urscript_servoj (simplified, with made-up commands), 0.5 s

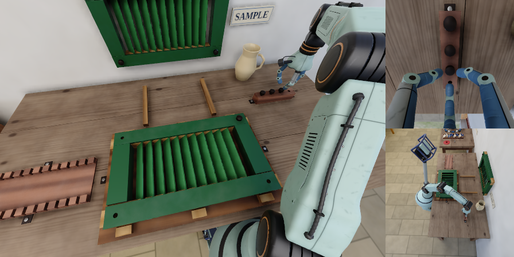R joints 34 35 59 6 78 -5, 497 -335 80, 0 0 -100, 86 -50 0, 31, tips 0 -24 146, 21 12 147, -20 12 146. Torso joints 194. Base. Head -11 56. Camera 46 196 517, 55 -11 -83, -19 -98 0
servoj([0.6018, 0.6077, 1.0299, 0.1059, 1.3537, -0.0910])
rq_move(199)
set_thumb([0.000, -0.024, 0.146])
set_index([0.021, 0.012, 0.147])
set_middle([-0.020, 0.012, 0.146])
set_torso([0.194])
set_base([0.000, 0.000, 0.0000])
set_head([-0.1950, 0.9808])

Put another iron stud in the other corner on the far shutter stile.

servoj([0.5960, 0.6262, 1.0857, 0.1072, 1.2786, -0.0934])
set_middle([-0.020, 0.011, 0.146])
